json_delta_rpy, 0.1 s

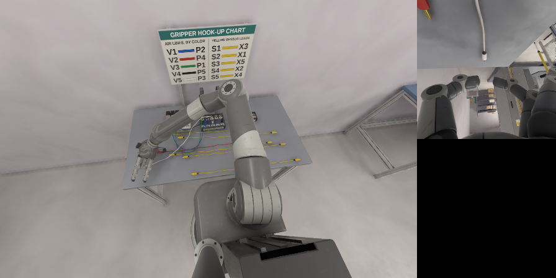R 411 501 932, -18 66 -73, -98 -11 14, 25, tips 0 -25 158, 30 125 157, 0 23 160, -30 124 157. Base. Camera 7 147 1763, 51 -8 -86, -15 -99 0

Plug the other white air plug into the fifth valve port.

{"arm": {"position": {"x": -1.8, "y": 4.7, "z": -8.5}}}
